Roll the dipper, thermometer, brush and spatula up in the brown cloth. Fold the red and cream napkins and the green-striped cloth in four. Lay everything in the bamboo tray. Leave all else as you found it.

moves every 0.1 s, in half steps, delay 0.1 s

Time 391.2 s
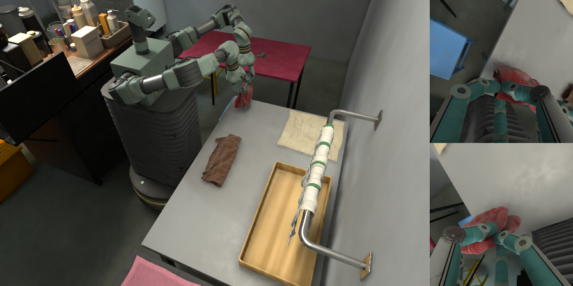C546 R536707539527596503404527490014t500485644i490496640m484510643e479639481 L548708565515596477555473421003t500509645i510495643m493494645e524655647

R552502475496500490500 L552502475495500487500
R550502473494500489500 L550500473495500487500
R549502475495500487500 L549502475497500489500
R547504476495500487500 L549504475494500489500
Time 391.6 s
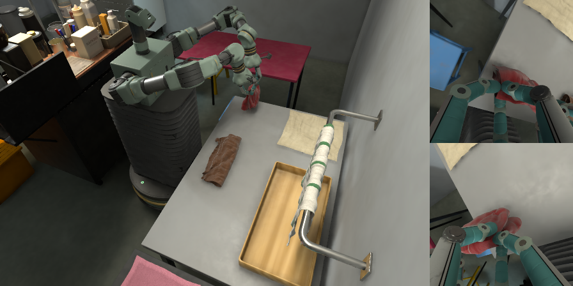C546 R545708535532595500406532489014t500485644i490496640m484510643e480641482 L557708561521595475553468421003t500509645i510495643m493494645e526656644

R549508475493500485500 L549508475494500486500
R547516476491500480500 L547516476491500480500
R538524481491500478500 L539524482491500478500
R524532487491500478500 L524532487489500476500
